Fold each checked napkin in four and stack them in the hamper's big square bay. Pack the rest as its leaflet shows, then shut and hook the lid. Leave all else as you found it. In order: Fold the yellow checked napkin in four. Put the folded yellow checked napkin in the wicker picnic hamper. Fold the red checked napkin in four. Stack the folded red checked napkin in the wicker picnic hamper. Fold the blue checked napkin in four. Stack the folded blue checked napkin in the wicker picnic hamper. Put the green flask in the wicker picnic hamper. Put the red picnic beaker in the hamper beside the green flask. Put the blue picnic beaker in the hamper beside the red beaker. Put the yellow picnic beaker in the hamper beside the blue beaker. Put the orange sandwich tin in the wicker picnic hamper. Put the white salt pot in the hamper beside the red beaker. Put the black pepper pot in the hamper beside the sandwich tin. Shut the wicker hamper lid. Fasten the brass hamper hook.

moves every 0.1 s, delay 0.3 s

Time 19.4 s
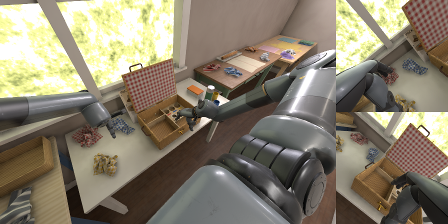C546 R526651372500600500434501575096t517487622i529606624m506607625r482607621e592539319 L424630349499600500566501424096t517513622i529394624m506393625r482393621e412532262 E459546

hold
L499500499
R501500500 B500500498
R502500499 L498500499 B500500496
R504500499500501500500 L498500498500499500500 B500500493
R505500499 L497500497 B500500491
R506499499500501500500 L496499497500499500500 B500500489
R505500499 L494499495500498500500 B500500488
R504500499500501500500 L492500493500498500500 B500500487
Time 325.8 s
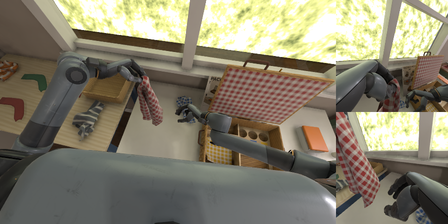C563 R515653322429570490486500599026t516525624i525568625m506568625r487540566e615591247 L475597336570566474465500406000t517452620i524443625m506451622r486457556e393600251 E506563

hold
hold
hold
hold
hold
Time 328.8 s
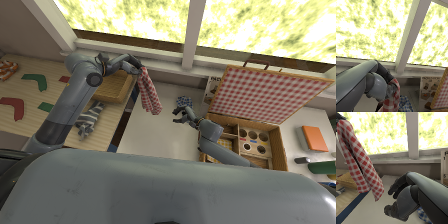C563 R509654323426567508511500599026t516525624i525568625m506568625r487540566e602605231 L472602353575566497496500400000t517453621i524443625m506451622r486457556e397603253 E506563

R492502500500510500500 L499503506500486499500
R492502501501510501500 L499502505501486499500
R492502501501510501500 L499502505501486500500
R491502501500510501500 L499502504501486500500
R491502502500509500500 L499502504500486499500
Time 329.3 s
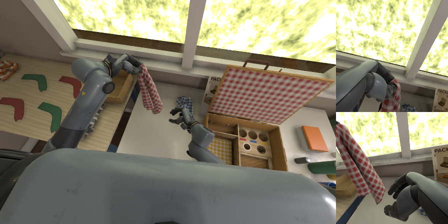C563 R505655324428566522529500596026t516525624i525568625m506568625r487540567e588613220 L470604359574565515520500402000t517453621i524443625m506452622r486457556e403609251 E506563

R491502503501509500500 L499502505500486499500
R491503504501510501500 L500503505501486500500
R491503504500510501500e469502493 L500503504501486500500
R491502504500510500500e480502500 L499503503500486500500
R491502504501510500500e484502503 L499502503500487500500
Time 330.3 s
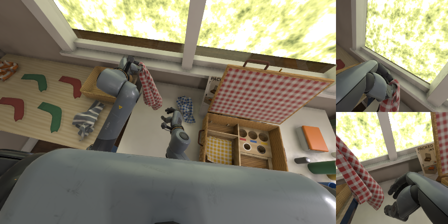C563 R496658328440564548562500578026t516525624i525568625m506568625r487540567e556618210 L469607364558563552566501425000t517453621i524442625m506452622r486457556e427620247 E506563

R490503507500509500500e489503515 L500501501500486499500e499500511
R490504507500509501500 L500501501500486500500e500500511
R490504506500510501500 L501500500501487500500e505500511
R491503506500509500500e486501514 L502500500501488499500e506501510
R495502504500505500500e494502512 L501500500500492499500
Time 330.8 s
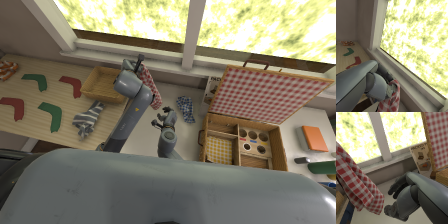C563 R491660332449563559575500566026t516525624i525568625m506568625r487540567e551620218 L469607365542563565584500445000t517453621i524443625m506452621r486457556e432621249 E506563

R499501502500502500500
R500500500 L501500500
hold
hold
hold
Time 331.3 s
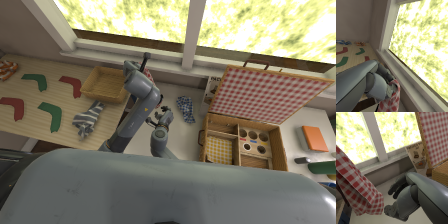C563 R489661335455562564582500557026t516525624i525568625m506568625r487540567e546620223 L469607366533562571591500458000t517453621i524442625m506452621r486457556e434621253 E506563

hold
hold
hold
hold
hold
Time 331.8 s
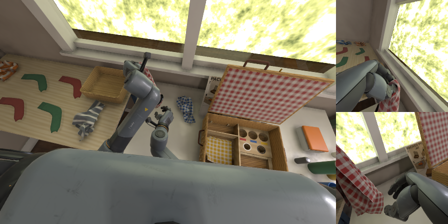C563 R489661335455562564582500557026t516525624i525568625m506568625r487540567e546620223 L469607366533562571591499458000t517453621i524442625m506452621r486457556e435621254 E506563

hold
R499500506501501501500e502501508 L503499500500495501500e498498509
R499501511502502501500t500499500i500502500m500501500e503502515 L505498500500490501500e498497518
R499501514502502501500e502502517 L507498501500488500500e501497522
R500501514502502501500i500501500m500501500e502502517 L507498501500488499500e504497522
R499501514502502502500e502502517 L506498500500488500500e511498518
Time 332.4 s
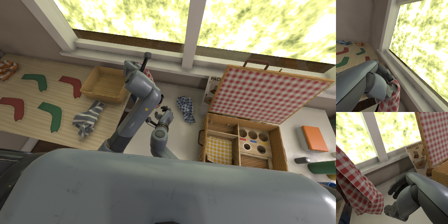C563 R489661336455561565582500557026t516525624i525568625m506568625r487540567e546620225 L469607366531562572592500461000t517453621i524442625m506452621r486457556e434621255 E506563

R499501513502502502500e502501517 L506498499500488500500e518499514
R499500513502502501500e501500517 L507497499500489500500
R500500513502502501500e501500517 L507497500500489500500
R499501513502502501500e501500517 L506498501499488500500
R499501513502502501500e501499516 L506499501499489500500
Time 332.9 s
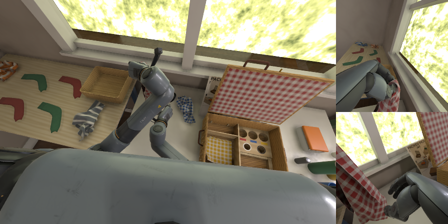C563 R488662343456557569585500553029t516525624i526570625m506569625r487540567e547621234 L472606366513562577599500483000t517453621i524442625m506452622r486457556e439619265 E506563

R499500508 L504499501500493500500
R500500502 L501499500
hold
hold
hold
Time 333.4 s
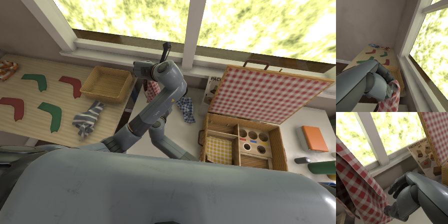C563 R487662350458554572586500551029t516525624i526570625m506569625r487540567e547621242 L475605366499562578600500502000t517452620i524442625m506452621r486457556e448618271 E506563

hold
hold
hold
hold
hold
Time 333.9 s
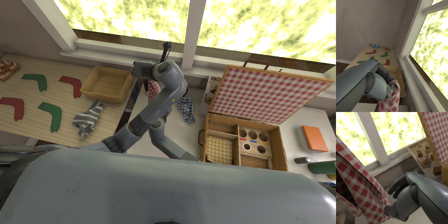C563 R487662350458554572586500551029t516525624i526570625m506569625r487540567e547621242 L475605366498562578600500502000t517452620i524442625m506452621r486457556e448618271 E506563

hold
hold
hold
hold
hold
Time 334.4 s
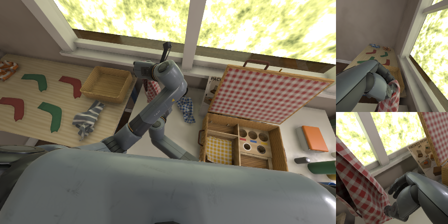C563 R487662350458554572586500551029t516525624i526570625m506569625r487540567e547621242 L475605366498562578600500502000t517452620i524442625m506452621r486457556e448618271 E506563

hold
hold
hold
hold
hold
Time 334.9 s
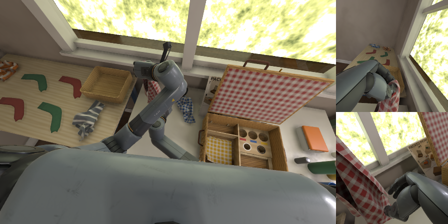C563 R487662350458554572586500551029t516525624i526570625m506569625r487540567e547621242 L475605366498562578600500502000t517452620i524442625m506452621r486457556e448618271 E506563

hold
hold
hold
hold
hold
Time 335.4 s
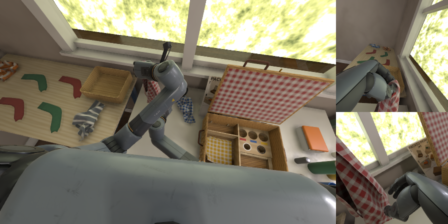C563 R487662350458554572586500551029t516525624i526570625m506569625r487540567e547621242 L475605366498562578600500502000t517452620i524442625m506452621r486457556e448618271 E506563

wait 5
R501501506e504499510
R502502512e507498518
R502503515e505498519
R502502514e503498516
R502501512e503498514
R502501511e502497513
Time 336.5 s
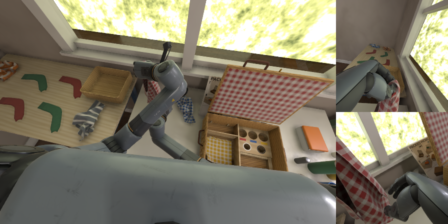C563 R488662352458554573586500551029t516525624i526570625m506569625r487540567e549621246 L475605366498562578600500502000t517452620i524442625m506452621r486457556e448618271 E506563

R502501511e500497511
R501500510
R501500506
R500500502
hold
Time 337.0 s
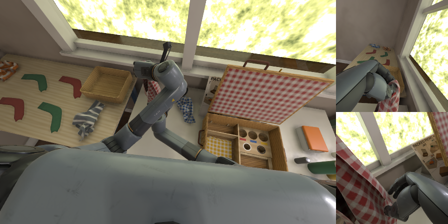C563 R489663359458554572586500551029t516525624i526570625m506569625r487540567e550619254 L475605366498562578600500502000t517452620i524442625m506452621r486457556e448618271 E506563

hold
hold
hold
hold
hold
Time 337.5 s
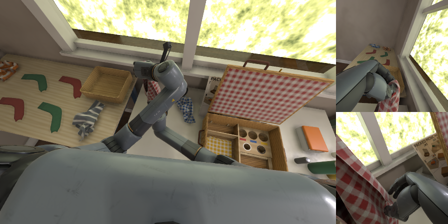C563 R489664361458554572586500551029t516525624i526570625m506569625r487540567e549619255 L475605366498562578600500502000t517452620i524442625m506452621r486457556e448618271 E506563

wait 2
Rt501505500i500495500m500495500
Rt501507499i500496499m500496499
Rt500501500i500498500m500498500
Rt500503499i500497499m500498499
R500500500t501510497i499494499m500494498r500500498
Rt500502500i500497500m500496500r500500501
Rt500500501i500497501m500497501r500500501
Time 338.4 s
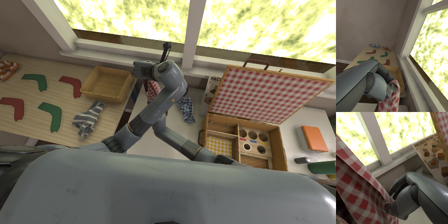C563 R489664361458554572586500551021t517529623i525566625m506566624r487540567e549619255 L475605366498562578600500502000t517452620i524442625m506452621r486457556e448618271 E506563

Rt499498502i500498501m500498501
Rt500501501
Rt501508498i500495498m500496498r500500499
Rt502519493i499489496m500490496r500500497
Rt502521492i499489496m500489496
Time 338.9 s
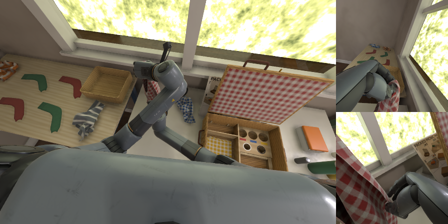C563 R489664361458554572586500551012t517532623i525561625m506560624r487540567e549619255 L475605366498562578600500502000t517452620i524442625m506452621r486457556e448618271 E506563

Rt501511496i500494498m500494498r500500497
Rt501506498i500496499m500498500r500500497
Rt501503499i500497499m500499500r500500497
Rt500500501i500498500m500501501r500500497
Rt500499501r500500497
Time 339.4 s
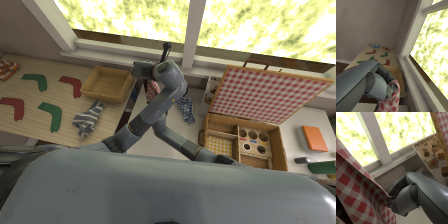C563 R489664361458554572586500551000t517542621i524556623m506553622r487540563e549619255 L475605366498562578600500502000t517452620i524442625m506452621r486457556e448618271 E506563

Rt500497501i500499500m500502501
Ri500499500m500501501r500501499
Rt500498501r500501501
Rt500498501r500500502
Rt500505499i500497500m500497499r500500503
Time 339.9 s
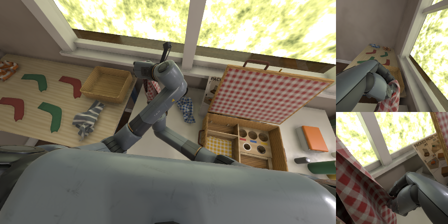C563 R489664361458554572586500551000t517540622i524555624m506554623r487541559e549619255 L475605366498562578600500502000t517452620i524442625m506452621r486457556e448618271 E506563

Rt502517493i499492497m500492496r500500501
Rt504528487i499486494m500487493r500501499
Rt504529485i499484493m500487493r500500497
Rr500500497
Rr500501497
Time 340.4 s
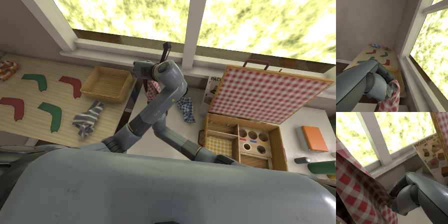C563 R489664361458554572586500551000t517541622i524554624m506552623r487541561e549619255 L475605366498562578600500502000t517452620i524442625m506452621r486457556e448618271 E506563

Ri499483492m500488493
Rt504528485
hold
Rr500500499
hold
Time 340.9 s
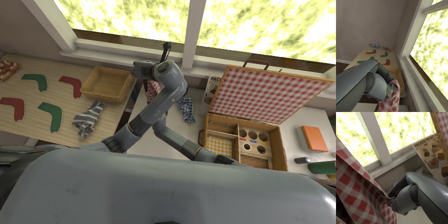C563 R489664361458554572586500551000t517543622i524554624m506550622r486543557e549619255 L475605366498562578600500502000t517452620i524442625m506452621r486457556e448618271 E506563

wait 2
R502499498499497499500 L497501499499506500500
R505497495498493498500 L494501498498513501500
R506496493498492498500 L493501497498515501500
R505495493498492498500 L493500497498515501500
R505495494498492498500 L493501497498515501500
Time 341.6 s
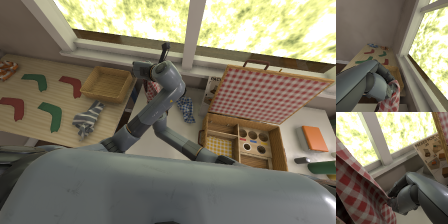C563 R489663360457555571585500552000t517543622i524554624m506550622r486542556e550619254 L474605366501563578600500498000t517452620i524442625m506452621r486457556e447618270 E506563

R506496494498492498500 L494502497498514501500
R507496494498493498500 L494502498498514501500t504476487e476499489
R506495494498493498500 L494502498498515501500
R505494494498492498500 L494503497498515501500
R506494493498492497500 L494503496498515501500
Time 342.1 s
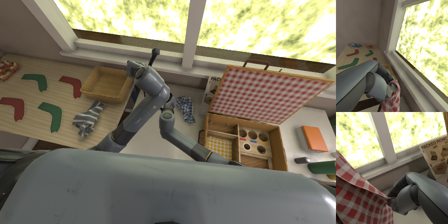C563 R492661356448560561575499566000t517543622i524554624m506550622r486542556e559620250 L471606364523566571595501468000t517452620i524442625m506452622r486457556e435619263 E506563

R507494493497492497500 L493502496497514501500
R506494494497492498500 L494503496497514501500
R506494494498492498500 L494503497498515501500e476492490
R506494493498492498500 L494503497498515501500e475490491
R506493493498492498500 L494503497498515501500
